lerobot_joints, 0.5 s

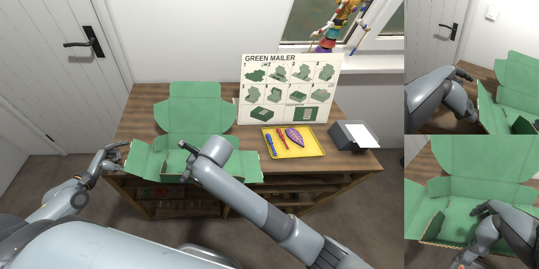R joints 23 12 -61 107 20 -81 84, 395 147 815, -39 42 -82, 91 3 -41, 64, tips 18 -10 121, 28 97 125, 6 44 75, -13 40 66. L joints -54 44 5 128 70 2 31, 374 373 844, 61 -60 -51, -76 -63 -17, 58, tips 17 4 124, 28 -98 125, 6 -44 75, -13 -40 67. Torso joints 656. Base. Head 15 52. Camera 121 19 1404, 60 16 -79, 26 -97 0
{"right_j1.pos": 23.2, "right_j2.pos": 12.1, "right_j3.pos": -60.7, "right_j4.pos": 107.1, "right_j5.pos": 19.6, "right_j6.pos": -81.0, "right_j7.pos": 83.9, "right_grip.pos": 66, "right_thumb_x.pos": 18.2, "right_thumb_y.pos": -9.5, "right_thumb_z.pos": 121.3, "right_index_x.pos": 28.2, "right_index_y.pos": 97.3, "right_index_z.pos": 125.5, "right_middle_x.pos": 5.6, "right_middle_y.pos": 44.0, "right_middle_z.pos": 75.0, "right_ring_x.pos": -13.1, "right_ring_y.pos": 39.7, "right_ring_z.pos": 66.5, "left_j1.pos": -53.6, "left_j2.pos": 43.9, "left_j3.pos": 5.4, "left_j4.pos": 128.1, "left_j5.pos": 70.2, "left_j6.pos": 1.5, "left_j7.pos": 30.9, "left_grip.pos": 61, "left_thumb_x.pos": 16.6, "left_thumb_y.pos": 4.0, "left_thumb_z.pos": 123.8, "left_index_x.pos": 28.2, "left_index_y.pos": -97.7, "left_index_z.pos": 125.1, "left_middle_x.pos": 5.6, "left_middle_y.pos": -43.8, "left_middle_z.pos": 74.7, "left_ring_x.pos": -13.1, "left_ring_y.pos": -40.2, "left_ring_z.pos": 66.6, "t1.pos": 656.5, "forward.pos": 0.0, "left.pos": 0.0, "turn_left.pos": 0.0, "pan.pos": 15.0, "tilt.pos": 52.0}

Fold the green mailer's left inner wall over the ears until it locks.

{"right_j1.pos": 23.2, "right_j2.pos": 11.8, "right_j3.pos": -60.5, "right_j4.pos": 105.7, "right_j5.pos": 21.4, "right_j6.pos": -81.4, "right_j7.pos": 83.4, "right_grip.pos": 52, "right_thumb_x.pos": 15.9, "right_thumb_y.pos": -7.9, "right_thumb_z.pos": 121.9, "right_index_x.pos": 27.2, "right_index_y.pos": 89.4, "right_index_z.pos": 127.4, "right_middle_x.pos": 5.6, "right_middle_y.pos": 44.0, "right_middle_z.pos": 75.1, "right_ring_x.pos": -13.3, "right_ring_y.pos": 40.2, "right_ring_z.pos": 66.7, "left_j1.pos": -50.1, "left_j2.pos": 85.5, "left_j3.pos": -6.2, "left_j4.pos": 123.1, "left_j5.pos": 70.8, "left_j6.pos": 20.0, "left_j7.pos": 63.5, "left_grip.pos": 61, "left_thumb_x.pos": 17.2, "left_thumb_y.pos": 3.5, "left_thumb_z.pos": 124.3, "left_index_x.pos": 28.4, "left_index_y.pos": -98.2, "left_index_z.pos": 125.0, "left_middle_x.pos": 5.6, "left_middle_y.pos": -43.8, "left_middle_z.pos": 74.8, "left_ring_x.pos": -13.2, "left_ring_y.pos": -40.2, "left_ring_z.pos": 66.7, "t1.pos": 655.9, "forward.pos": -0.1, "left.pos": 0.0, "turn_left.pos": 0.0, "pan.pos": 15.1, "tilt.pos": 52.0}
